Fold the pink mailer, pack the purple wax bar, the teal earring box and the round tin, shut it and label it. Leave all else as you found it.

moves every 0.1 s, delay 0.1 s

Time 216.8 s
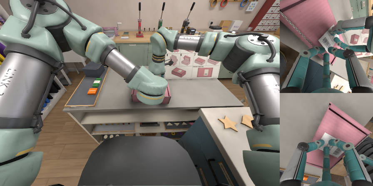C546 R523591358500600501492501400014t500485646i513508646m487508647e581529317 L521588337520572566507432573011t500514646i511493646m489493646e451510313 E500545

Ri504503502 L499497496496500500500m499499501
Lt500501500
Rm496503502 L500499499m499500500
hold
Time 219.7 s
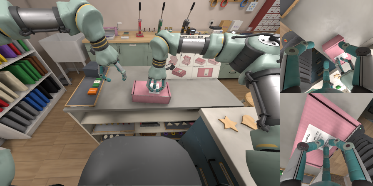C546 R523591347499600501492501400015t500485646i513508646m487507647e586529315 L473569348519597516508482598074t500545646i539477647m461478646e402512300 E500545

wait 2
R501501498t500495501i504502500m496503500
R502491498t500484501i511506500m489507500
R505479498t500491501i503502500m497502500
R514467498t500486500i508505500m492505500
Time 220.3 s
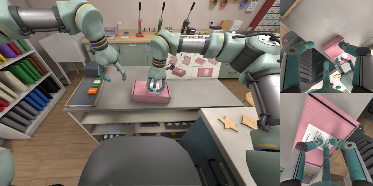C546 R523590347500600500492500400029t500477647i519511646m481511646e586529315 L473569348519597516508482598074t500545646i539477647m461478646e402512300 E500545

R525462496t500488499i512507500m488507500
R544461494t500481499i519511500m481511500
R563462492t500486500m484509500
R584463490t500492500
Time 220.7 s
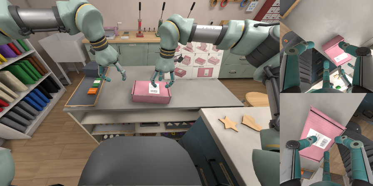C546 R532579346500600500492500400061t500460647i532519647m468519647e591522310 L473569348519597516508482598074t500545646i539477647m461478646e402512300 E500545

R593465489
R573475491
R542486494
hold
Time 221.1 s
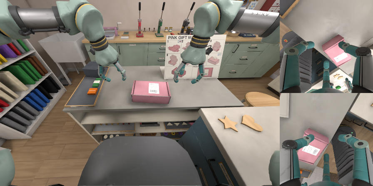C546 R558569343499600500492500400074t500455647i538522646m461522647e609517297 L472568348519597516508482598074t500545646i539477647m461478646e401512300 E500545

L498500500499500500500
hold
hold
hold
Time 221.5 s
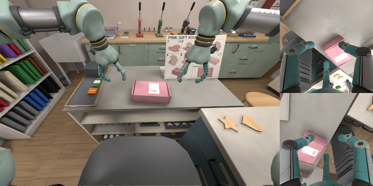C546 R560568343499600500492500400074t500455647i538522646m461522647e611517294 L473569348519597515508483598074t500545646i539477647m461478646e402512300 E500545

hold
hold
hold
hold
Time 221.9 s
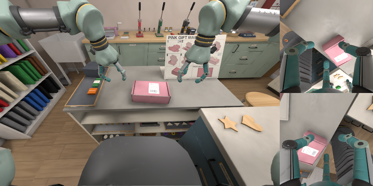C546 R560568343500600500492500400074t500455647i538522646m461522647e611517295 L472569348519597515508483598074t500545646i539477647m461478646e402512301 E500545

hold
hold
hold
hold
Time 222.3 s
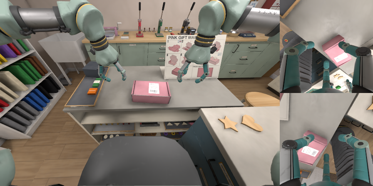C546 R560568343500600500492500400074t500455647i538522646m461522647e611517295 L473569348519597515508483598074t500545646i539477647m461478646e402512300 E500545

hold
hold
hold
hold
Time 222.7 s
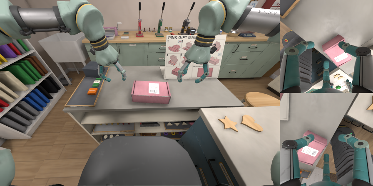C546 R560568343500600500492500400074t500455647i538522646m461522647e611517295 L473569348519597515508483598074t500545646i539477647m461478646e402512301 E500545

done
